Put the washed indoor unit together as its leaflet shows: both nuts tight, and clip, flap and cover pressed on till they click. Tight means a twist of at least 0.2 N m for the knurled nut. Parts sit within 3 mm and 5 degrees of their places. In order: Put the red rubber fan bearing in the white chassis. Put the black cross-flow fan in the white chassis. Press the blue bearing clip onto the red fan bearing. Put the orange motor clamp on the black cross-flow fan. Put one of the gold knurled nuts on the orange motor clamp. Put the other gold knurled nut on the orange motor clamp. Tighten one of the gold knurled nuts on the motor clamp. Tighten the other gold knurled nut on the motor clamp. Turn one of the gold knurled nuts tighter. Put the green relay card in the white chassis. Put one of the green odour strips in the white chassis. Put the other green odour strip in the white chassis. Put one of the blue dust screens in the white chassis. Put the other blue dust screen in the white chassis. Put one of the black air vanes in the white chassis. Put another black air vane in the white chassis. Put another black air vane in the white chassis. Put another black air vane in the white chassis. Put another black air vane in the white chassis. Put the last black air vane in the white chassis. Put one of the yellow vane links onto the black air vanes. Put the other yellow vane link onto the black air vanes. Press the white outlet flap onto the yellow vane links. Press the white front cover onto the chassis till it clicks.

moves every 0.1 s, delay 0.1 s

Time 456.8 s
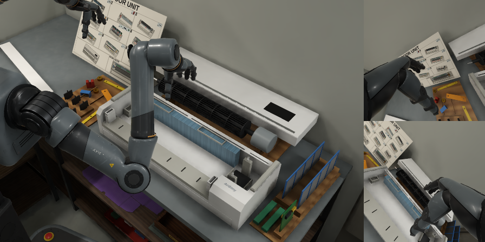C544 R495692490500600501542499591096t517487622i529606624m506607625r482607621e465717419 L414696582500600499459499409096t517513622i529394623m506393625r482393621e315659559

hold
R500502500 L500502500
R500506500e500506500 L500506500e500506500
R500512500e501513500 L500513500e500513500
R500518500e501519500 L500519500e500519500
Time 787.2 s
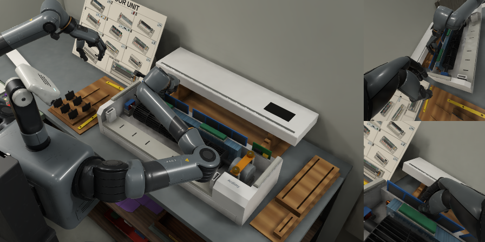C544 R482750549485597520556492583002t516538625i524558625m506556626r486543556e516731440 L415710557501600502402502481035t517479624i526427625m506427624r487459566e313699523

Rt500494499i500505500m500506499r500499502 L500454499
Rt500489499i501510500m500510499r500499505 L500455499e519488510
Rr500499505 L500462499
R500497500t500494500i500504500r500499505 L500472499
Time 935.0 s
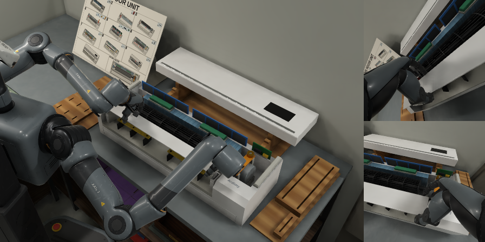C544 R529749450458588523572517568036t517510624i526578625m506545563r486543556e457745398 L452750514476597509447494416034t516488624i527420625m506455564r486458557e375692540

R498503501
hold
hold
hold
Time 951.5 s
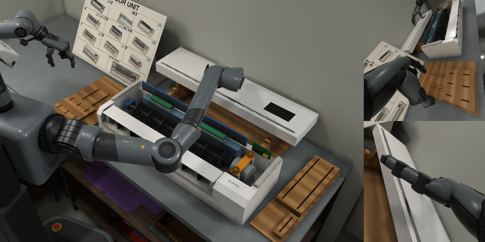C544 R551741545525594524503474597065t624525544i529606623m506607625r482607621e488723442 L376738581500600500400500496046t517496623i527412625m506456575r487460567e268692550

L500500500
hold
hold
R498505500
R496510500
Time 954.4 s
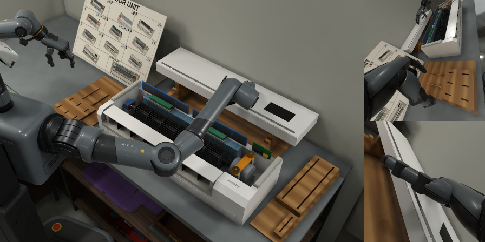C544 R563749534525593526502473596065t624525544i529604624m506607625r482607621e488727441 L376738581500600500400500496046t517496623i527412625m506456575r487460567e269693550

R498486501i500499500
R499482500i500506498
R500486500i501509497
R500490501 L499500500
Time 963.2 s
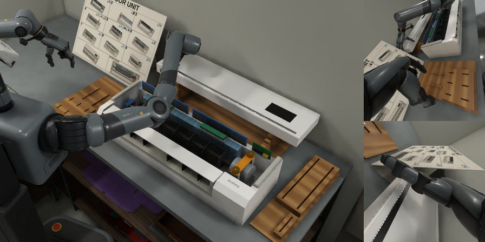C544 R498751609519591537430486570066t624525544i529608622m506607625r482607621e476728496 L376738581500600500400500496046t517496623i527412625m506456575r487460567e269691550

R509500492
R509501493
R507501494
R505500495
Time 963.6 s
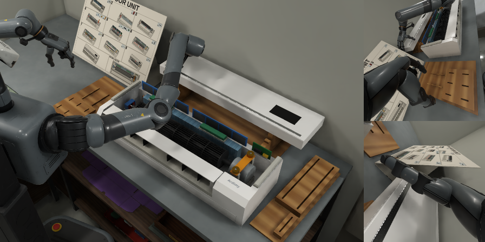C544 R501751606519591537430486570066t624525544i529608622m506607625r482607621e478728493 L376738581500600500400500496046t517496623i527412625m506456575r487460567e269691550

R503500497
hold
hold
R502500498
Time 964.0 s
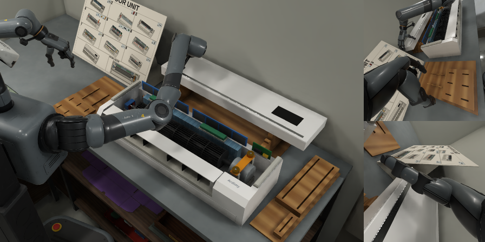C544 R503751605519591537431486571066t624525544i529608622m506607625r482607621e478728492 L376738581500600500400500496046t517496623i527412625m506456575r487460567e269691550

R505500496
R508501494
R509500493
R509500492
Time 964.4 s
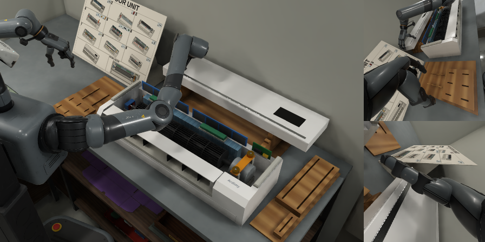C544 R505752603519591537431486571066t624525544i529608622m506607625r482607621e479728492 L376738581500600500400500496046t517496623i527412625m506456575r487460567e269691550

R508501493
R506500495
R504500496
R501500499
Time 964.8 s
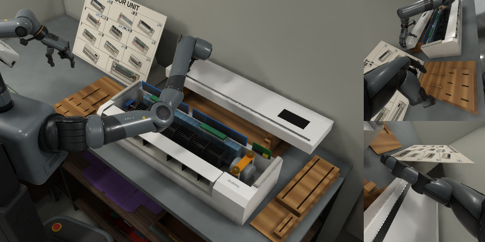C544 R508751600519591537431486571066t624525544i529608622m506607625r482607621e480728490 L376738581500600500400500496046t517496623i527412625m506456575r487460567e269691550

R499498501
R498492502
R497485502
R498478501
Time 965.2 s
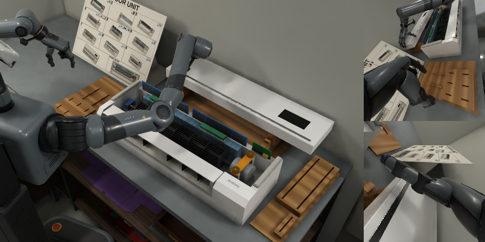C544 R507749601519591537431486571065t624525544i529606623m506607625r482607621e480728490 L376738581500600500400500496046t517496623i527412625m506456575r487460567e269691550

R501474499
R504477496
R506483495
R504491497
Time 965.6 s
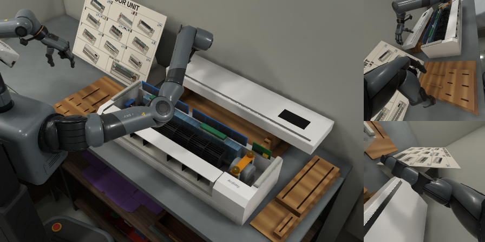C544 R508739600519591537431486571065t624525544i529606623m506607625r482607621e480723491 L376738581500600500400500496046t517496623i527412625m506456575r487460567e269691550

hold
hold
hold
hold
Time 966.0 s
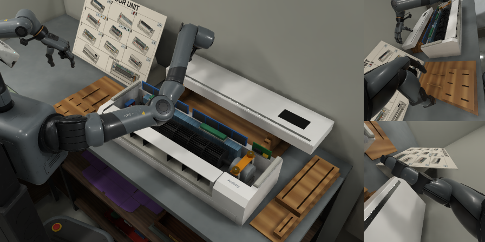C544 R509738599519591537431486571065t624525544i529606623m506607625r482607621e480722491 L376738581500600500400500496046t517496623i527412625m506456575r487460567e269691550

Lt516490502i501491499m500500505r500500501
Lt543469495i503474493m500489531r500501515
Lt555444479i504461484m500446549r499474546
Lt538428461i504461479m500403528r494424546
Lt498428455i503472480m500404494r492403517
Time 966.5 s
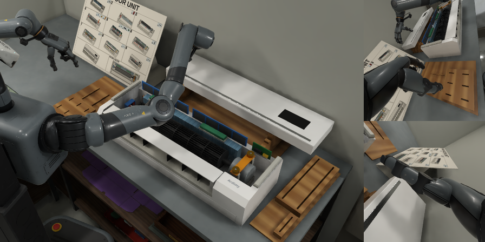C544 R509738599519591537430486571065t624525544i529606623m506607625r482607621e480722491 L376738581500600500400500496037t559469619i530387619m506444608r487460587e269691550

Lt483452469i502485487r493424488
Li501493492m500480484
Lt493494497m500494494r499489490
R500500499500501501500 Lt496498499r499494493
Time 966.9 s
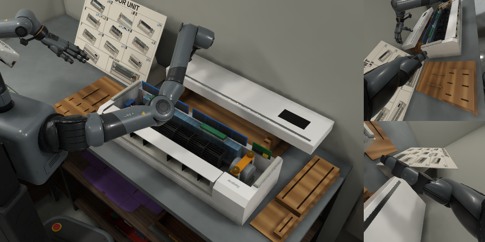C544 R509738599519591537430486571065t624525544i529606623m506607625r482607621e480722491 L376738581500600500400500496028t562399575i533359598m506349604r479362603e269691550

R500498494501504504500 Lt499499499
R500497488503507506500
R499495482504510509500e513511470 Lt499500500
R499495479504512512500
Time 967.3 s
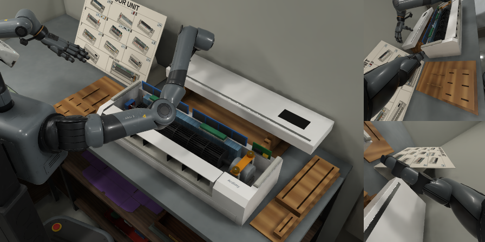C544 R509738597517591538436481574065t624525544i529606623m506607625r482607621e482724487 L376738581500600500400500496028t559397574i533357596m506347601r478356597e269691550

R499494478504513512500
R499495478504513512500
R499495479504513513500
R499495479504513513500
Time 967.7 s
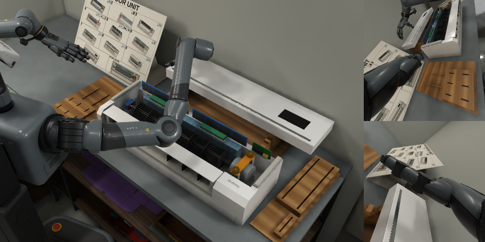C544 R508735587508591541456466583065t624525544i529606623m506607625r482607621e487729471 L376738581500600500400500496028t558397574i533357596m506347601r478356597e269692550

R499495478505513512500
R499495477505513512500 L502499499500500499500
R500495478504512512500 L512493497500499495500
R501495478504512512500 L523486496500497491500
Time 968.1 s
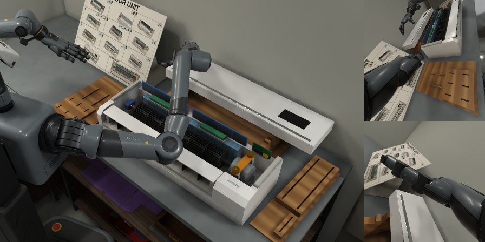C544 R507733578500588547481454587065t624525544i529606623m506607625r482607621e488732455 L376737581500600500400500496028t558397574i533357596m506347601r478356597e269692550

R504496478505513513500 L534482493500495487500
R508496478505513512500 L542480490498494484500
R512496478505513512500 L545480487496494483500
R516496478506512512500 L544483486495493483500
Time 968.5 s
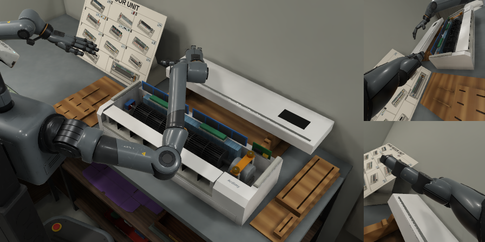C544 R508730568494584554507446584065t624525544i529606623m506607625r482607621e486734441 L391730578519598499402518489028t558397574i533357596m506347601r478356597e272692553

R520496477507512512500 L541487484493493483500e514503511
R523496477507512512500 L539491482491494484500
R527497477507512512500e492509484 L537495481489495485500
R531497477508512511500e491511486 L534500480487496486500
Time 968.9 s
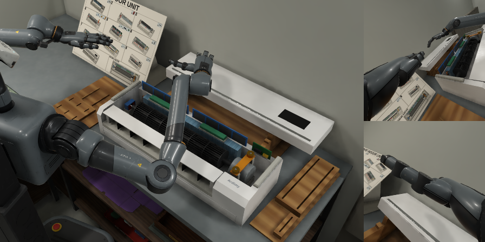C544 R517728558490576564533442574065t624525544i529606623m506607625r482607621e483738432 L410723571542590492411539477028t558397574i533357596m506347601r478356597e279694559

R534497478508512511500 L530503478485496487500
R538497478508512511500 L528505478484497488500
R541496477509512511500 L526507479484497489500
R543497477510512511500 L526508480484497489500
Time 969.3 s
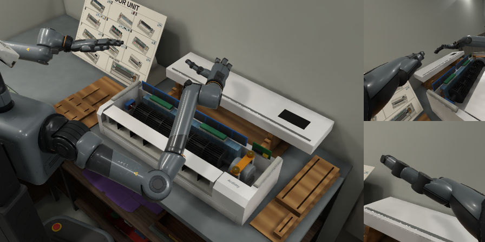C544 R532726549490565575555441559065t624525544i529606623m506607625r482607621e479743427 L425723560558578476421548462028t558397574i533357596m506347601r478356597e287708566

R544498477509512510500 L526508483484497490500
R545497477509512510500 L527508488483496491500
R545496478510512510500 L528507493483496492500
R544497478510512510500 L529506498483496493500
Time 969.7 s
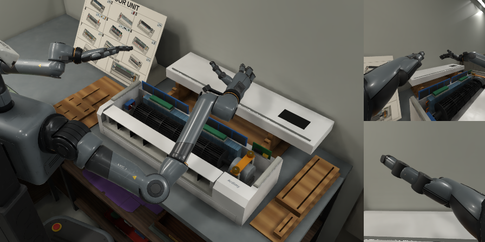C544 R551724538495552585574445538065t624525544i529606623m506607625r482607621e478747429 L437726552570560462430547446028t558397574i533357596m506347601r478356597e299733567

R544497477509512510500e503499508 L531506504482495494500
R544497477509512511500e505497509 L531505508482495495500
R544497476509512511500e505497511 L532503514482495496500
R543499474509513511500e505497511 L533503520482495498500
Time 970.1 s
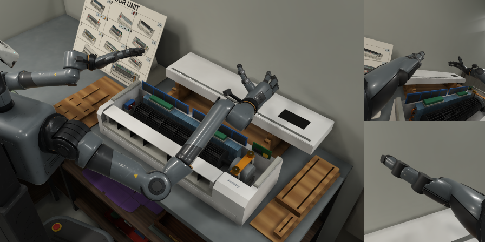C544 R571722528503539592587454516065t624525544i529606623m506607625r482607621e479747433 L450727553577542453438536430028t558397574i533357596m506347601r478356597e314749562

R541501471508513512500 L533502525482495499500
R538504468507512512500 L532501530483494499500
R536506465506511513500 L533500534483494500500
R534509462506511514500 L534499537482494502500e534484500
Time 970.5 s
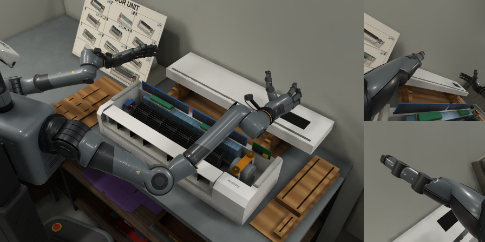C544 R590723516514528595595470495065t624525544i529606623m506607625r482607621e481745437 L465728564582527449444516419028t558397574i533357596m506347601r478356597e329752559

R532510460505510514500 L534499539482494502500e534478501
R531512459504510515500 L533499539482494502500e535475499
R529511458504510515500 L533498539482494502500e537471497
R527512460504509514500 L531499537483494502500e538469494
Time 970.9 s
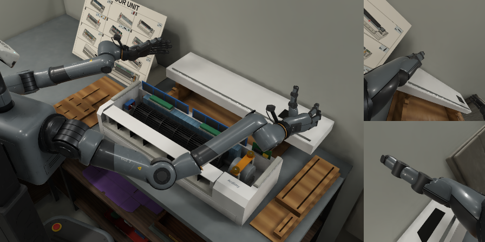C544 R605727498522524594597493479065t624525544i529606623m506607625r482607621e484739439 L481728580585515449450490414028t558397574i533357596m506347601r478356597e344743559

R520516471503507510500 L523505529488495501500e530476492
R512518483501504506500 L514511519493496501500e519485493
R505513492500502503500 L506509511e511494495
R501504498 L502504505499499500500e505498497
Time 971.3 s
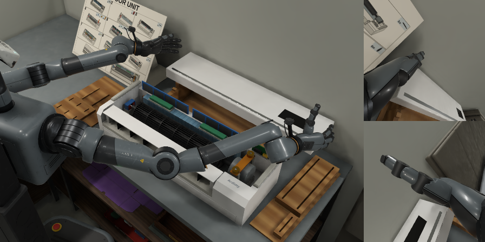C544 R614734485528523593595510470065t624525544i529606623m506607625r482607621e487732443 L492731592588507452456472415028t558397574i533357596m506347601r478356597e357733556

hold
L499499501
hold
hold
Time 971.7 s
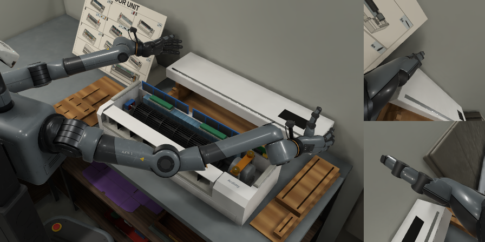C544 R614736484528523593594511469065t624525544i529606623m506607625r482607621e487731444 L492732593588507453456472415028t558397574i533357596m506347601r478356597e358732556

hold
R499500500
R499501500 L500501500
R498505501500500499500 L499505501500499501500
R497510502 L498510502499499501500
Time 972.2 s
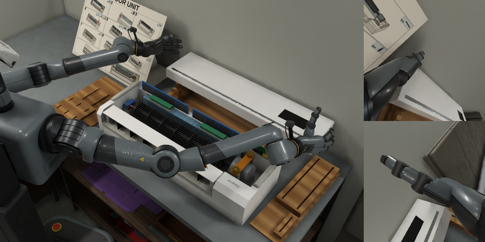C544 R614736484528524593594511469065t624525544i529606623m506607625r482607621e487732443 L492732593588507453457472415028t558397574i533357596m506347601r478356597e358732556

R497516502501500499500 L499515501
R497518502 L501518500
R498518501 L502518498
R498514501 L503515497
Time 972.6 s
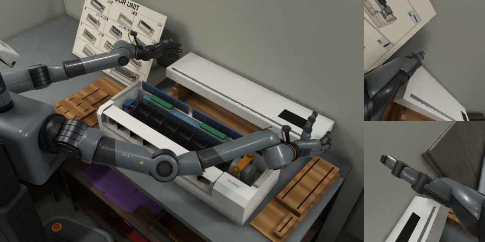C544 R613742485528522593595510469065t624525544i529606623m506607625r482607621e486736443 L492738594588507454458470414028t558397574i533357596m506347601r478356597e358734555

R496508503 L503509497
R495504504 L503504497
R496501502 L503502498
R498501501 L502500498
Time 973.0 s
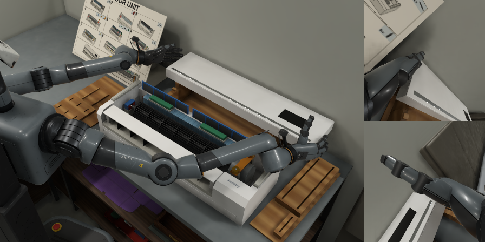C544 R612746486528523593595510469065t624525544i529606623m506607625r482607621e485740442 L493743592588507454458470414028t558397574i533357596m506347601r478356597e360736553

R499500501
hold
hold
hold
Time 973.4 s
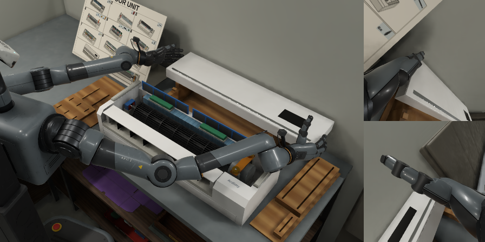C544 R611747487528522593595510469065t624525544i529606623m506607625r482607621e484741441 L494743592588507454458470414028t558397574i533357596m506347601r478356597e360736552

R498499501 L502500499
R497499503 L503500497
R495500505 L505499495
R492500506 L507500494
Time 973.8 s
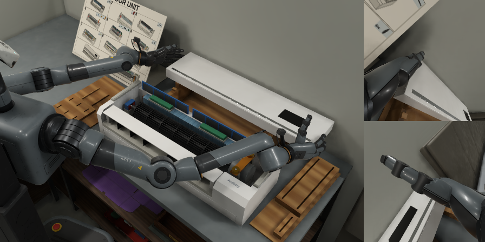C544 R610747487529523593594510469066t624525544i529606623m506608624r482607621e484741441 L495743591588507454457470414028t558397574i533357596m506347601r478356597e361735552

R492500507m500497500 L507500494
R493500507m500493501r500497501 L507500493r500501502
R495500506m500487502r501493503 L505500493m500504505r500501502
Rm500482503r501488504
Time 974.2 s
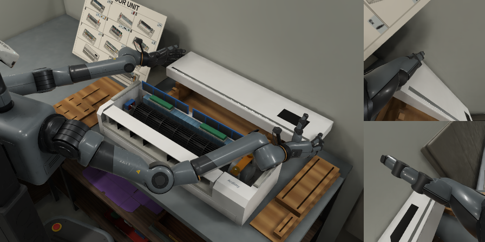C544 R608746489529523593594509468068t624525544i529606623m506613623r482611619e482745438 L497743590589508455459471413031t558397574i533357596m506343595r478353593e363735550

Rm500481503r501485504 Lr500503504
Rm500481502r502483504
Rm500481502r501484503 Lr501505506
Rm500482502r501487502 Lm500509511r501506507
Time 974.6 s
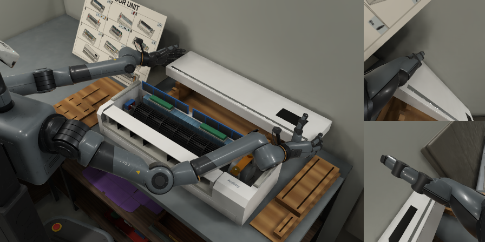C544 R608746488530523593594508467065t624525544i529606623m506606624r482604622e481745438 L497743591590509456460471413031t558397574i533357596m506341594r478351591e364735550

Rm500485502r501492501 Lm500510513r501507508
Rm500489502r500497500 Lm500511514r501507509
Rm500493502r500502500 Lm500510512r501510511
R495501507m500496502r499506499 L505498487m500511513r501510511
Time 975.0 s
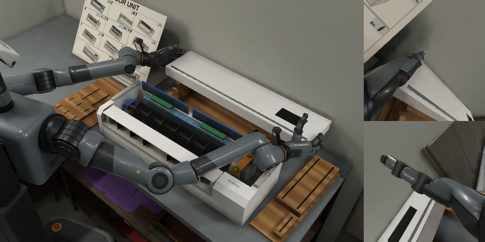C544 R608746488530523593594508467064t624525544i529606623m506605625r482603622e481745438 L497743592590509457461471412031t558397574i533357596m506342595r478352592e364735550

R494501508m500496502r499508498 L507498486m500512513r501510511e501493501
R495501508m500493502 L506498485m500512513
Rm500485502r500498501 Lm500513514
Rm500481504r501490504 Lm500514514r501509510
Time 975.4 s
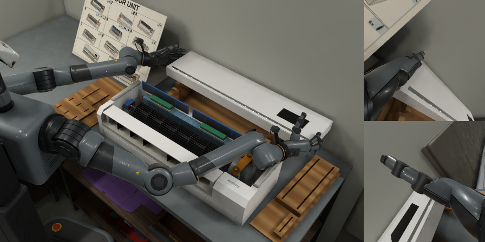C544 R607746490530523593594508467070t624525544i529606623m506616623r481615618e481747437 L498743591590510458462472412030t558397574i533357596m506344598r478355595e364734550

R498500505r501489504 L504498486m500515515r501509510
Rm500481504r501490503 Lr501509510
Lm500515514r501509509
R497499507 L504496485
